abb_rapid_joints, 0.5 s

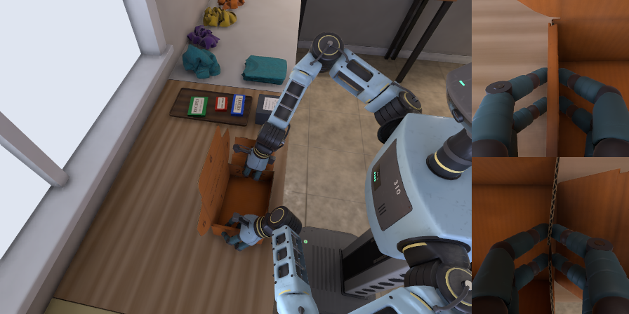R joints 113 33 -123 111 -93 61 -13, 479 -114 54, 24 1 -97, -1 -100 -1, 0, tips 20 -6 130, 19 6 130, -19 7 127, -19 -7 127. L joints 96 39 -118 122 -146 71 9, 510 117 39, 69 2 -72, -3 -100 -5, 2, tips 18 12 129, 19 -6 129, -19 -6 125, -19 13 127. Torso joints 680. Base. Camera 436 374 846, 11 -56 -82, -98 -18 -1
T_ROB_R: MoveAbsJ [113.3,33.4,-123.2,111.0,-92.7,60.7,-13.2], vmax, fine, tool0;
T_ROB_R: g_MoveTo 0.0;
T_ROB_R: Set_thumb [19.8,-6.2,130.5];
T_ROB_R: Set_index [18.6,5.7,130.4];
T_ROB_R: Set_middle [-18.6,6.7,126.7];
T_ROB_R: Set_ring [-18.6,-6.9,126.8];
T_ROB_L: MoveAbsJ [96.2,38.8,-117.6,122.3,-145.7,70.8,8.8], vmax, fine, tool0;
T_ROB_L: g_MoveTo 2.1;
T_ROB_L: Set_thumb [18.3,12.2,128.5];
T_ROB_L: Set_index [18.6,-6.1,129.2];
T_ROB_L: Set_middle [-18.6,-5.7,124.7];
T_ROB_L: Set_ring [-18.6,13.5,127.5];
Set_torso [679.9];
Set_base [0.0,0.0,0.0];

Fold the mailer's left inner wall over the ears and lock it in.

T_ROB_R: MoveAbsJ [113.1,33.3,-123.2,110.5,-92.4,60.7,-13.8], vmax, fine, tool0;
T_ROB_R: Set_thumb [18.7,21.5,112.9];
T_ROB_R: Set_index [18.6,-34.7,93.5];
T_ROB_R: Set_middle [-18.6,-7.6,118.8];
T_ROB_R: Set_ring [-18.6,8.5,118.0];
T_ROB_L: MoveAbsJ [95.0,35.2,-118.2,120.9,-147.6,75.9,11.7], vmax, fine, tool0;
T_ROB_L: g_MoveTo 0.0;
T_ROB_L: Set_thumb [18.3,-0.1,123.6];
T_ROB_L: Set_index [18.6,17.9,114.7];
T_ROB_L: Set_middle [-18.6,-2.8,123.8];
T_ROB_L: Set_ring [-18.6,3.6,122.5];
Set_base [-0.1,-0.1,0.0];
